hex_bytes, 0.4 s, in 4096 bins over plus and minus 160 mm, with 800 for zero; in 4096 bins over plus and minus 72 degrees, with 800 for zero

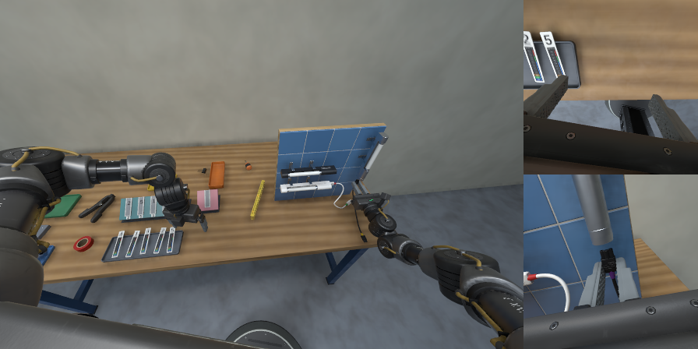R 437 624 557, -10 -2 99, 99 0 10, 17. L -274 633 350, 0 100 0, 99 0 -13, 110. Base. Camera 764, 0 71 71, 100 0 0

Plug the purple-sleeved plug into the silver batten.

84080A810800800800FFF800800800800800800000800800800
